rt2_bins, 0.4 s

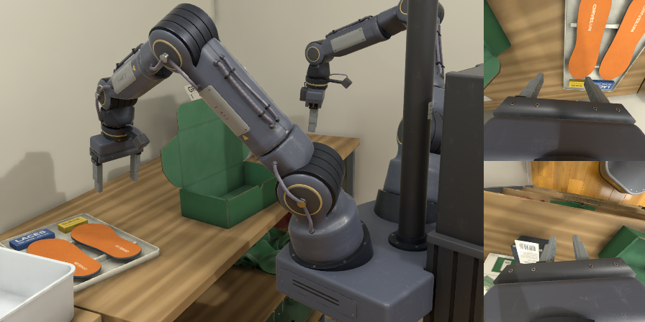R 518 -328 151, 13 0 -99, -57 82 -7, 33. L 541 333 149, 27 -3 -96, 1 100 -2, 82. Base. Camera -587 941 578, 71 -63 -30, -67 -74 -4

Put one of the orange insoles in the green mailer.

0 128 128 128 128 128 128 179 102 168 83 131 173 148 66 128 128 128
